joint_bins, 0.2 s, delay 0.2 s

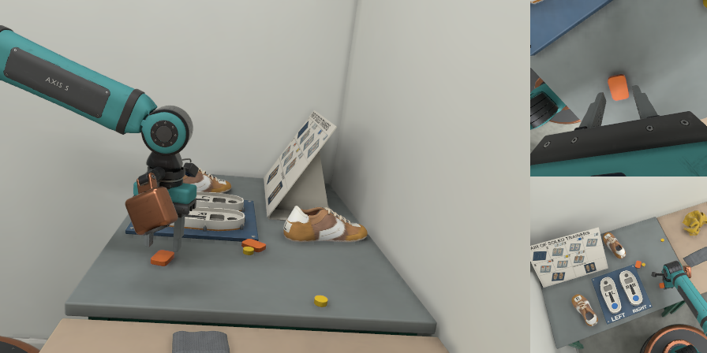R joints 11 -13 123 0 70 104, 500 -86 40, 0 0 -100, 91 -42 0, 48. Camera 461 -898 394, 27 93 -24, 96 -25 10

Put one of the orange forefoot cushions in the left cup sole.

128 129 130 128 125 130 111
